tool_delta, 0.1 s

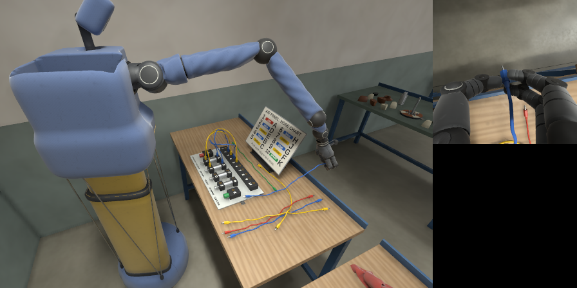R 644 853 988, 40 91 3, 17 -4 -98, 4, tips 0 -16 159, 15 13 162, -15 9 159. Base. Camera 1847, -1 57 82, 100 2 0

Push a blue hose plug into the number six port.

R486510444501490504496t500501499i500496498m500500500 B500500500
